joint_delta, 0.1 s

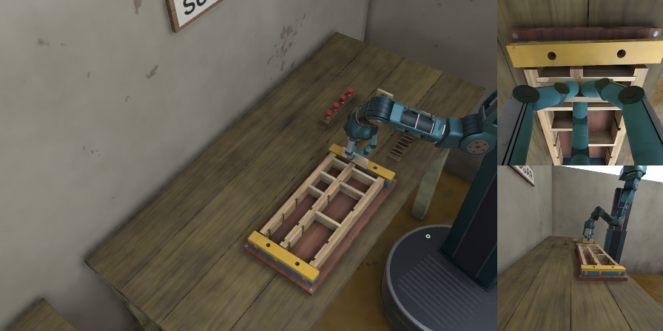R joints 48 12 99 -31 -87 -125, 314 -336 118, 5 1 -100, 29 96 3, 9, tips 0 -11 150, 9 5 150, -14 8 152. Torso joints 842. Base. Camera 1109 301 1260, -34 -55 -77, -80 60 -7

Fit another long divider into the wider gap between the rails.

R422522469477471570491t500504498i494497497m510494495 B500500500
